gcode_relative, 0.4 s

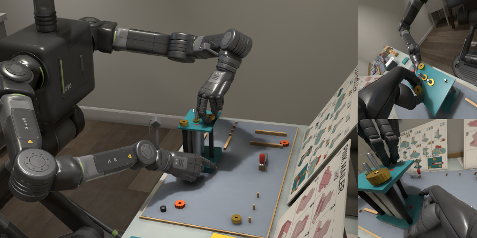R 491 -48 26, 0 76 -64, 100 1 0, 66, tips 16 -8 124, 15 102 125, 6 45 63, -10 43 56, -22 42 51. L 524 5 169, 0 0 -100, 41 91 0, 18, tips 15 -31 124, 24 -64 125, 6 -64 125, -10 -42 57, -22 -41 52. Base. Camera 895 -1253 821, -31 84 -45, 94 32 -6

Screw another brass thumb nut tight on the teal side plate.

T1 G91 G1 X0.0 Y0.0 Z0.0 A0.0 B0.0 C0.0 S51.4
T2 G91 G1 X0.7 Y0.2 Z-0.8 A0.2 B-0.1 C12.4 S19.5
T2 M100 (thumb) 1.1 14.6 4.1
T2 M100 (index) 0.7 -6.8 1.3
T2 M100 (middle) 0.0 -6.5 2.1
